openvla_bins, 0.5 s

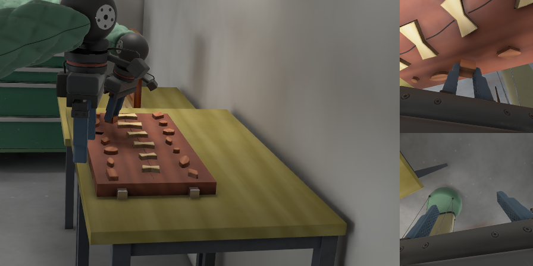R -186 16 1076, -7 96 28, 5 29 -96, 110. L -252 -50 1904, -33 87 37, -39 23 -89, 25. Base. Camera 568, 8 -96 -28

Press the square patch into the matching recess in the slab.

128 128 128 128 128 128 255 103 131 131 132 86 115 0 128 128 128
